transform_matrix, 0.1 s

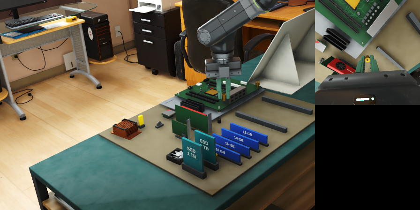R 567 4 94, 0 0 -100, -72 -70 0, 15. Base. Camera -230 970 670, 69 -58 -43, -68 -73 -10
matrix: 0.699 -0.715 -0.002 0.567 -0.715 -0.699 0.002 0.004 -0.003 0.000 -1.000 0.094; gripper: 0.015
base: 0.000 0.000 0.000

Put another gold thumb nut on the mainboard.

matrix: 0.802 -0.597 -0.004 0.596 -0.597 -0.802 0.002 -0.030 -0.004 0.001 -1.000 0.094; gripper: 0.000
